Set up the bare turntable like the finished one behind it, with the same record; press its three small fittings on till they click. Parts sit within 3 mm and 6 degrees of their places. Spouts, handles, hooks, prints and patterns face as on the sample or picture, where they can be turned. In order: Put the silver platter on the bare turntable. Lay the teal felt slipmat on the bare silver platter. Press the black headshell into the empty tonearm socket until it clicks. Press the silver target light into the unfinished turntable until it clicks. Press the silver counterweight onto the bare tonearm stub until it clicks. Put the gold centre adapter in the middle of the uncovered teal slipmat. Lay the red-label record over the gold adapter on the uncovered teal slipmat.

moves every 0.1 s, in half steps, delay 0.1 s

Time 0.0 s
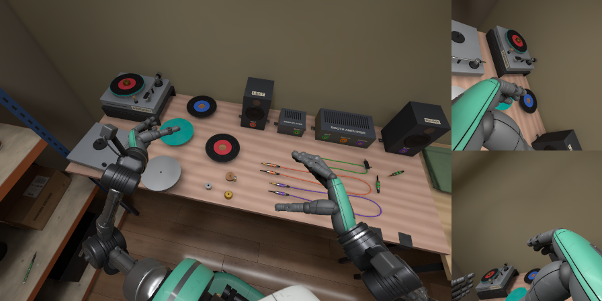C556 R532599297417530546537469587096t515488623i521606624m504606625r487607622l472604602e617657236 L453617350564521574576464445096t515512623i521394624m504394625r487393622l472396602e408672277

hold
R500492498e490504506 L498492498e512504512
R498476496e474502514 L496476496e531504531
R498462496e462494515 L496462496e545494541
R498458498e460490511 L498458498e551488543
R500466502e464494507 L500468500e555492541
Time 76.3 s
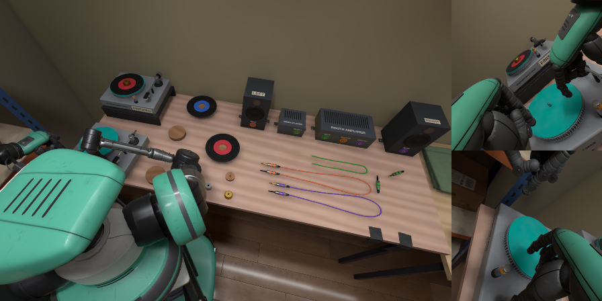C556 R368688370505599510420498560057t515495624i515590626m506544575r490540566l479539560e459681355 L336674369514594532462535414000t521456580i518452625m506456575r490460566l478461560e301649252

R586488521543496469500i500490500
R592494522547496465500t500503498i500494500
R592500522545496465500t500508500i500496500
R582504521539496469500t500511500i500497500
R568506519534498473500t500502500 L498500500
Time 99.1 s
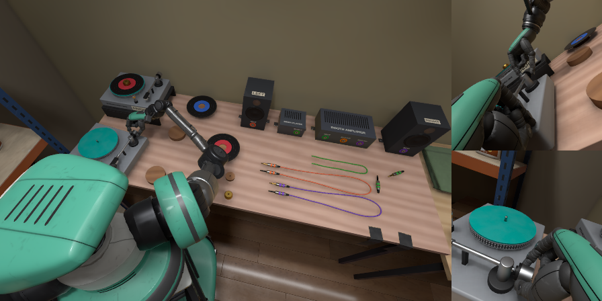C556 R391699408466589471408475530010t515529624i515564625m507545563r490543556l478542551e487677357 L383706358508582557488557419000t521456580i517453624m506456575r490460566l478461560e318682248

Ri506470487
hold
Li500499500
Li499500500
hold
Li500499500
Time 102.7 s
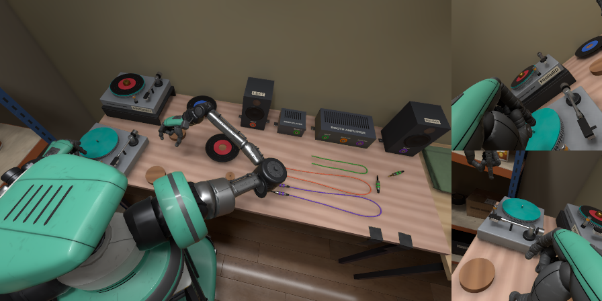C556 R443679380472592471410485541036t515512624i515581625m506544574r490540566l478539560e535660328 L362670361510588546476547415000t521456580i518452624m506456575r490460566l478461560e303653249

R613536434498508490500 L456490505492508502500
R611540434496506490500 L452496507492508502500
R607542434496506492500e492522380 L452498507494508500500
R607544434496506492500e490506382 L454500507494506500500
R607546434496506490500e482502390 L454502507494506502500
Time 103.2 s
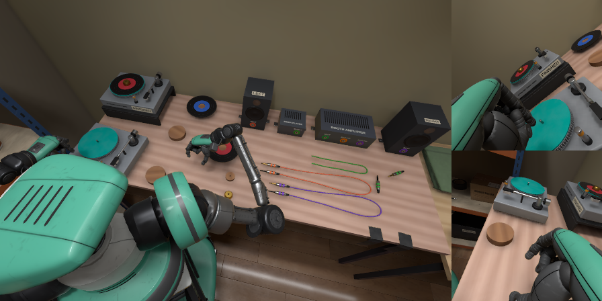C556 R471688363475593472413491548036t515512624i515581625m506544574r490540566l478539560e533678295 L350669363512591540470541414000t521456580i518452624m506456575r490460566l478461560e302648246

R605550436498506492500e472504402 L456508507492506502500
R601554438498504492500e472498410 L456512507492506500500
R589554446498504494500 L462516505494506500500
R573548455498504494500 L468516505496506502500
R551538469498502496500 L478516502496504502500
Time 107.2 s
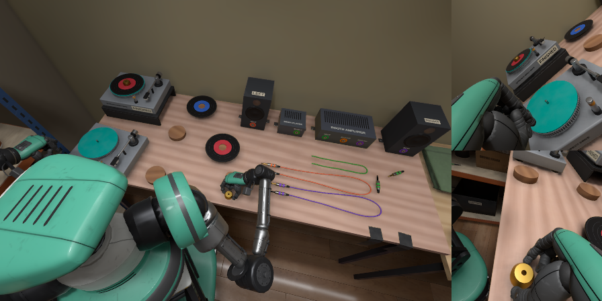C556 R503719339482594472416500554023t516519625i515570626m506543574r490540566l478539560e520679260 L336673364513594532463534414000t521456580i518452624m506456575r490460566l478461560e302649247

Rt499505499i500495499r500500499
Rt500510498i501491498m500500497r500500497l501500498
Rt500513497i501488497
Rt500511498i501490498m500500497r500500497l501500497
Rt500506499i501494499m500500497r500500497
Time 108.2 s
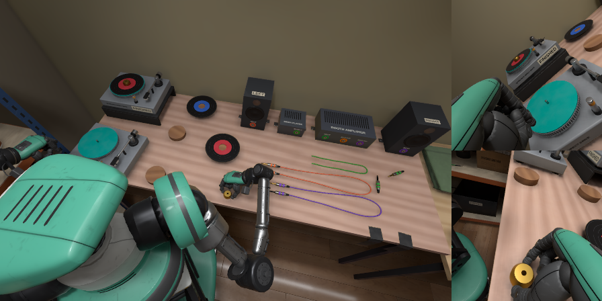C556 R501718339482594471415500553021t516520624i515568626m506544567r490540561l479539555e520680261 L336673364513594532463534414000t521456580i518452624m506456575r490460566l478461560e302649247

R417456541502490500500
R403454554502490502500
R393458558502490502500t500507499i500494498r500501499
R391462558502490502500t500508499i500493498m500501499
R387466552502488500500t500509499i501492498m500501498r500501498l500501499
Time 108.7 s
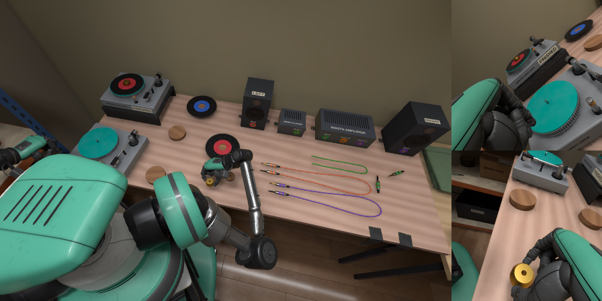C556 R479707350484594471411499547021t515520624i515568626m506544566r490541560l478540554e526683277 L336673364513594532463534414000t521456580i518452624m506456575r490460566l478461560e302649247

R383468546502490500500t500511498i501490498l500501498
R379470538502490502500t501512498i502489498m500500498r500501498
R377470532502490502500
R375470532502488502500r499501498
R377472534502488502500m500501499l500500499
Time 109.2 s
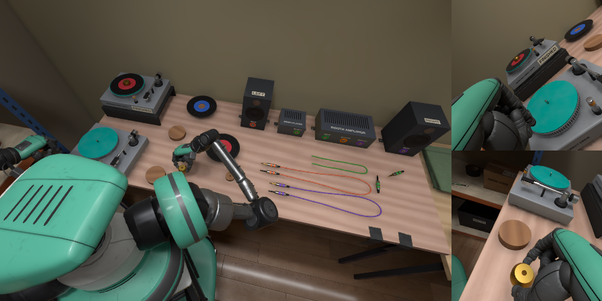C556 R449699361488595470407500537021t515521624i515568626m506544564r490542557l478541552e530681309 L336673364513594532463534414000t521456580i518452624m506456575r490460566l478461560e302649247

R387476536502490502500e464462627
R399478536502492504500e446480605
R399480540500492504500e415510587
R387480542500490502500e385530580
R379478544500488502500e367526576
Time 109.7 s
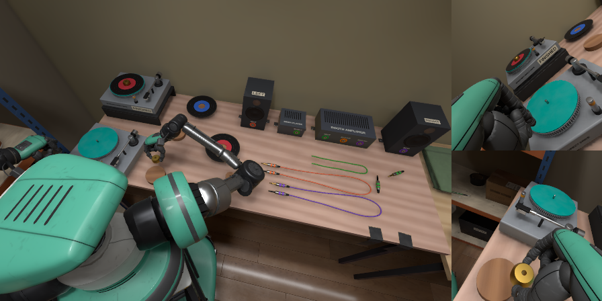C556 R421694371491595469404500528021t515521624i515568626m506545563r489543556l478541551e518676340 L336674364513594532463534414000t521456580i518452624m506456575r490460566l478461560e302649247

R375480546500488502500
R375482546500488502500
R375484544502488500500
R375486544502488500500
R375490544500488502500
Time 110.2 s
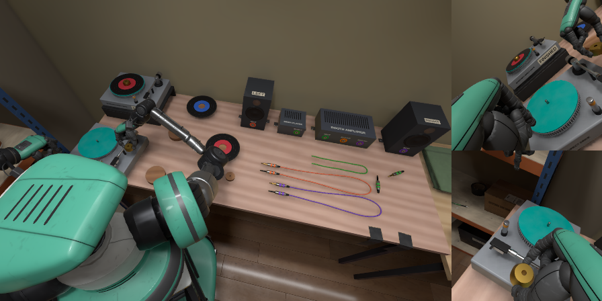C556 R391689383494594467402500518021t515521624i515568626m506545563r489543556l478541551e483677357 L335674365513594532463534414000t521456580i518452624m506456575r490460566l478461560e302649247

R377496544500488502500
R381506542500488500500
R393512538500490500500
R412518529502492502500
R430520521502494502500
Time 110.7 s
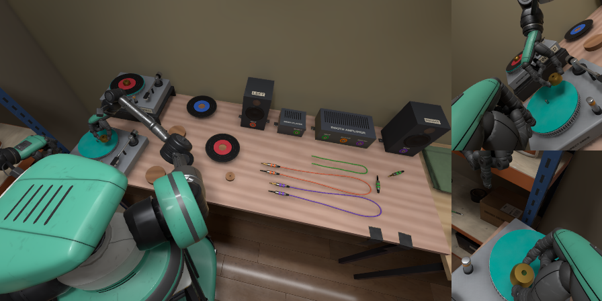C556 R361690395498594465400501508021t515521624i515568626m506545563r489543556l478541551e449663361 L335674365513594532463534414000t521456580i518452624m506456575r490460566l478461560e302649247

R448522513502494502500
R464520507500496500500
R482512504
hold
Rt501509498i501490497
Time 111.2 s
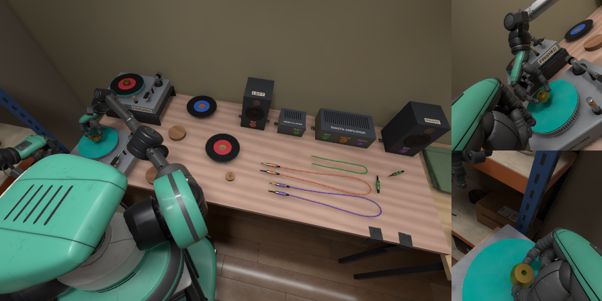C556 R349694398499594465400500504021t515521624i515568626m506545563r489543556l478541551e429646355 L335674364513594532463534414000t521456580i518452624m506456575r490460566l478461560e302649247

R500500500502500500500t501506499i501494498
Rt500505500i500495499m500499502r500500501l501500501
Rt500505499m500499503r500500502l501500502
Rr500499503l501499502
R498504498502500500500
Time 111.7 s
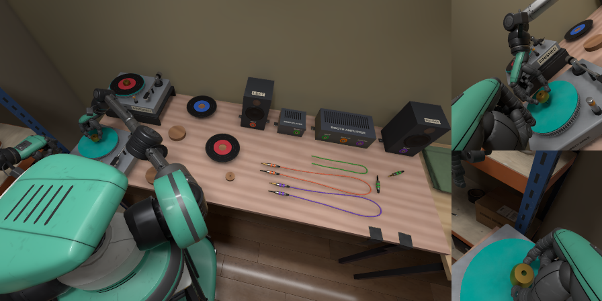C556 R349694399499594466400500504021t516520625i515569625m506545564r490542557l478541552e429646355 L336674364513594532463534414000t521456580i518452624m506456575r490460566l478461560e302649247

R496508498
R496514498502500500500
R498514498e486486494
R500518498e486486490
R500514500e488490492
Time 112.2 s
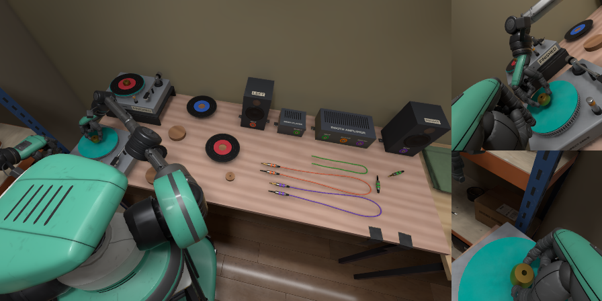C556 R349697398499594467400501504021t516520624i515569625m506544565r490542559l478540553e428646354 L335674364513594532463534414000t521456580i518452624m506456575r490460566l478461560e302649247

R500516498e500510500
R502512500e512522508
R502506500
R502502498
Rm500500501l500500501
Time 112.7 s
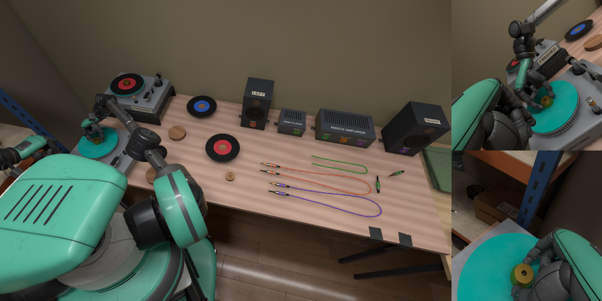C556 R349700398499595467400500504022t516520624i515568625m506544565r490542559l478540553e429647354 L335674365513594532463534414000t521456580i518452624m506456575r490460566l478461560e302649247

Rt500506500i501494499
R500502500i501495499
Rt500502500i500498500l501500500
R500504500t500499500i500501500m500500499l500500499
Rt500498500i500501500
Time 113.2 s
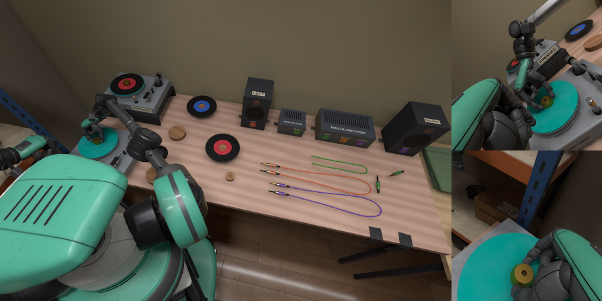C556 R349700398499595467400500504021t516521625i515569626m506544566r490542559l478540554e429648354 L336673364513594532463534414000t521456580i518452624m506456575r490460566l478461560e302649247

Rt500497500i500502500
R500496502t500497500i500503500
R500484502t500494500i500507500m500500501r500500501l501500501
R498466504t500491500i500512500m500499505r500500502l501499503e488470494
R500454504t500494500i500509500m500500506l501499504e498474502
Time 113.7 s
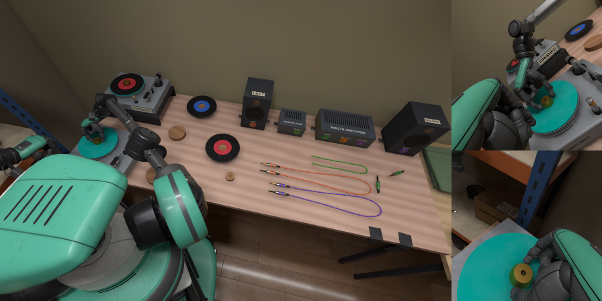C556 R349699398499594467400500504027t516517625i515573626m506544565r490542559l478540553e428646354 L335674364513594532463534414000t521456580i518452624m506456575r490460566l478461560e302649247

R500458502t499498500m500500506r500500502l501499504e508488508
R504472502m500500504r500500502l501500504e512500510
R502486500m500500503r500500502l500500502e504500506
Rr500500502l500500502e502500504
Rr500500502
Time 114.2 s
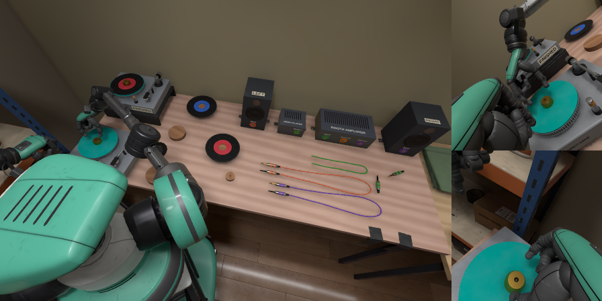C556 R349691399499595467400500504036t515512625i515581626m506544573r490541563l479539559e429643355 L336673364513594532463534414000t521456580i518452624m506456575r490460566l478461560e302648247

hold
R500498500
Rr500499501
Lt500500502i499497501
Lt500500513i498484504m500500509r500501504
Rr500499501 Lt497515535i500464504m499489531r499499523l501502512
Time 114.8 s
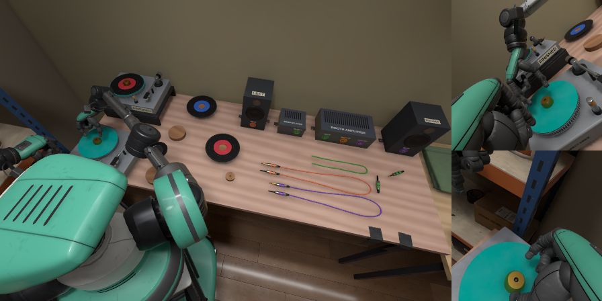C556 R349691399499594467400500504036t515512625i515581626m506544574r490541565l478539560e429643355 L335674364513594532463534414000t521456581i517451625m506457575r490460566l478461560e302649247

Lt495542542i502454501m498460547r498475549l499492536
Lt495553529i503457496m498447540r498448551l495461547
Lt498539510i504473495m499453519r498436531l493439532
Lt499521499i503486497m500471504r499459508l496444507
Lt500509498m500485499r500483498l498469494
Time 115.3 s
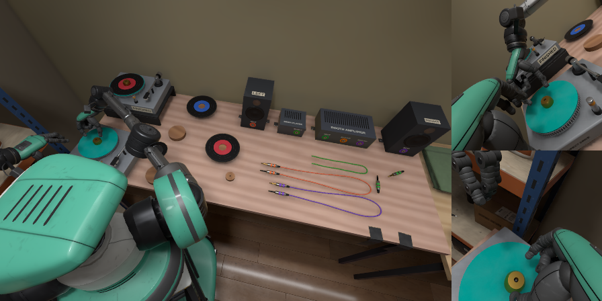C556 R349691399499594467400500504036t515512625i515581626m506544574r490540566l478539560e429643355 L335674364513594532463534414088t516505624i520400626m504404626r488406624l473416610e302649247

Lr500492498l500487494
Ll500495498
Lt500501500l500498499
hold
hold
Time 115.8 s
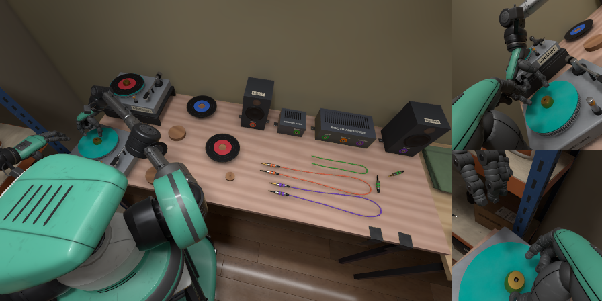C556 R349691399499594467400500504036t515512625i515581626m506544574r490540566l478539560e429643355 L335674364513594532463534414096t515513623i521394624m504393625r487394621l472396602e302649247

Rt500497501i501504501m500500506r500500501
Rt500489501i502512501m499505524r500499515l501498506
Rt500481499i505520499m498528544r499510540l501502528
Rt500480498i505519498m497551544r497548553l497527546
Rt500485498m498556527r498561540l492556539
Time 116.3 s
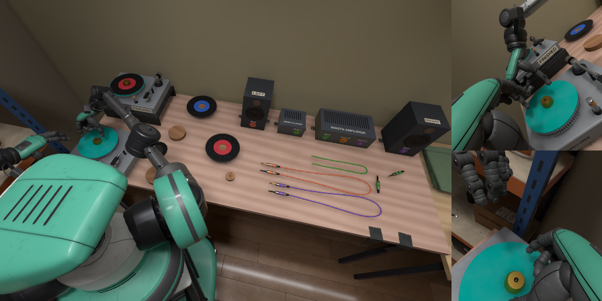C556 R349691399499594467400500504063t515499625i518597626m504556609r489541594l481537577e429643355 L335674364513594532463534414096t515512623i521394624m504393625r487394621l472396602e302649247

Ri502505499m501532509r499554516l492562515
Rm501518500r500527500l497538498
Rr500512498l500517493
R502498502t500503501i500497501m500499499r500499499l501493503 Lt500495501i500508501m500504500r500504500l500502501
R504494506500508500500t500508501i500492501m500490499r500491499l500494503 L504496502500494496500t500489501i500514501m500510500r500510500l500506503
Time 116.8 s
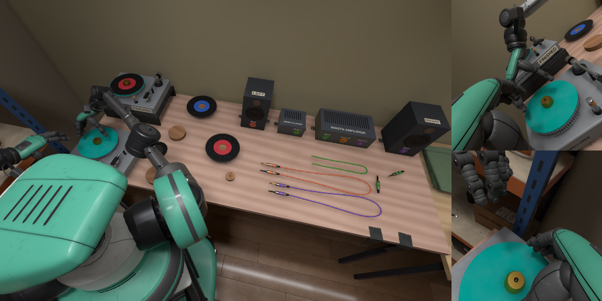C556 R349691399499594467400500504096t515488623i521606624m504605626r488605622l472601604e429643355 L335674364513594532463534414096t515512623i521394624m504393625r487394621l472396602e302649247

R510488508502516498500t500514501i500489501r500489500l500495503 L506492506498486492500t500486501i500516501m500513500r500513500l500508504
R524486510502530496500t500514501i500488500m500489500r500489500l500496502 L512492514496474486500t500488501i500514501m500513501r500512500
R534484509500542496500t500512500i500489500m500488500r500488500l500491502 L518492518496464482500i500514500m500513500r500513500l501505502
R544486509498554496500t500512500i500489500m500488500r500489500l500488502 L522496522494454478500i500512500m500512500r500513500l501507503
R548486509498562496500t500512500i500488500m500488500r500488500l500489501e598532526 L524498524492446474500t500499498i500511500m500512500r500512500l500511503
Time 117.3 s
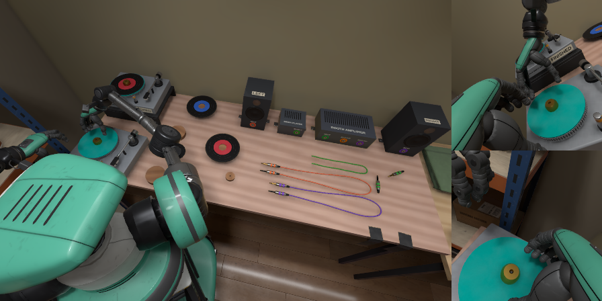C556 R354688402494595469404503528068t515505625i521589626m504588625r488587622l472588609e444653362 L338672367517593532485534407066t515496626i521418625m504412625r487412621l472405607e302649248

R550488511496566496500t500511500i500489500m500488500r500488500l500489500e588518521 L526504526491442470500t500493499i500512500m500512500r500512500l500515502
R548490511494566496500t500510500i500488500m500488500r500488500l500489500 L526506526491442470500t500490500i500510500m500512500r500512500l500513500
R548492511492566496500t500509500i500488500m500488500r500489500l500490500 L524508526489442470500t499489500i500506500m500512500r500511500l500510500e511516556
R548494513490568496500t500509500i500494500m500495500r500495500l500496500 L524508526487442470500t500489500i500503500m500505500r500505500l500510500
R550498513488568496500t500503500i500494500m500496500r500496500l500497500 L524510528485442470500t500489500m500504500r500503500l500505500
